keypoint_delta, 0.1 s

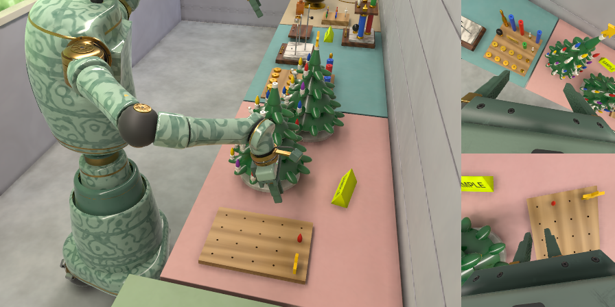R 125 773 874, 30 95 -5, -18 1 -98, 26. L 100 497 1592, 50 87 -1, 0 -1 -100, 110. Base. Camera 901, 0 59 81, 100 1 0

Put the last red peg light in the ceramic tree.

R529523465501500501501500501 L500500500 B500500500
